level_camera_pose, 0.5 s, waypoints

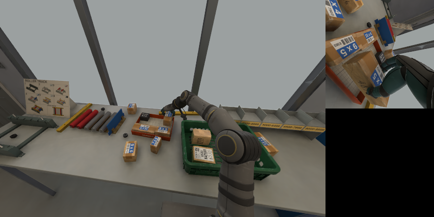R 40 474 565, 8 93 35, -98 0 22, 46, tips 13 9 104, 18 67 105, 4 68 106. Base. Camera 1443, 0 60 80, 100 0 0
R510618391508593535402500522046t500500500i500500500m500500500 B500500500

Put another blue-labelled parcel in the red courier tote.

R510629391508594534402500521031t500511499i500493499m499495499
